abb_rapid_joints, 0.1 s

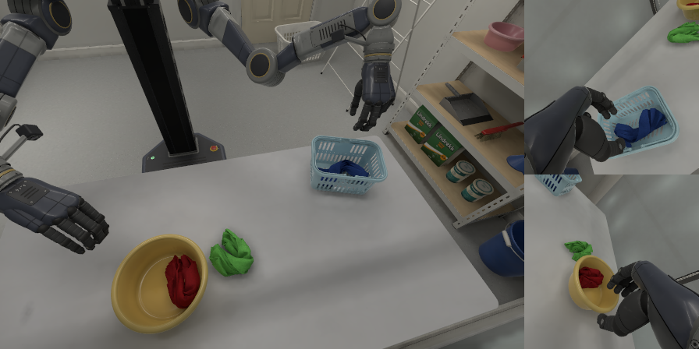R joints 21 75 -49 54 78 -67 -48, 690 -87 178, 27 11 -96, 42 88 22, 45, tips 15 17 124, 21 76 126, 4 76 125, -12 77 122, -28 79 110. L joints 33 80 36 51 -5 -106 -60, 536 559 217, 0 -1 -100, -98 17 0, 41, tips 15 -19 124, 23 -75 125, 6 -75 125, -10 -40 66, -21 -39 60. Torso joints 460. Camera 934 175 633, -54 18 -82, 25 97 5
T_ROB_R: MoveAbsJ [21.0,74.5,-49.1,54.1,78.2,-67.1,-47.9], vmax, fine, tool0;
T_ROB_R: g_MoveTo 44.6;
T_ROB_R: Set_thumb [15.2,16.9,124.4];
T_ROB_R: Set_index [21.4,76.5,125.6];
T_ROB_R: Set_middle [3.8,76.4,125.4];
T_ROB_R: Set_ring [-12.3,76.7,121.7];
T_ROB_R: Set_little [-27.7,78.5,109.5];
T_ROB_L: MoveAbsJ [33.2,79.9,36.4,51.0,-5.0,-106.1,-60.0], vmax, fine, tool0;
T_ROB_L: g_MoveTo 41.0;
T_ROB_L: Set_thumb [14.9,-18.8,124.0];
T_ROB_L: Set_index [23.3,-74.7,125.2];
T_ROB_L: Set_middle [6.2,-74.8,124.9];
T_ROB_L: Set_ring [-9.8,-40.3,65.7];
T_ROB_L: Set_little [-21.3,-39.0,59.6];
Set_torso [460.2];

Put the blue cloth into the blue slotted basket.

T_ROB_R: MoveAbsJ [21.1,74.9,-49.0,54.0,78.5,-67.7,-47.9], vmax, fine, tool0;
T_ROB_R: g_MoveTo 45.0;
T_ROB_R: Set_thumb [15.4,16.2,124.1];
T_ROB_R: Set_index [21.3,76.2,125.5];
T_ROB_R: Set_middle [3.8,76.5,125.3];
T_ROB_R: Set_ring [-12.3,76.4,122.0];
T_ROB_R: Set_little [-27.6,78.7,109.5];
T_ROB_L: MoveAbsJ [32.8,80.2,37.9,51.4,-6.5,-106.6,-60.8], vmax, fine, tool0;
T_ROB_L: g_MoveTo 41.1;
T_ROB_L: Set_thumb [14.8,-18.9,124.0];
T_ROB_L: Set_index [23.2,-75.3,125.2];
T_ROB_L: Set_middle [6.2,-74.7,124.9];
T_ROB_L: Set_ring [-9.9,-40.3,65.8];
T_ROB_L: Set_little [-20.8,-39.0,59.6];
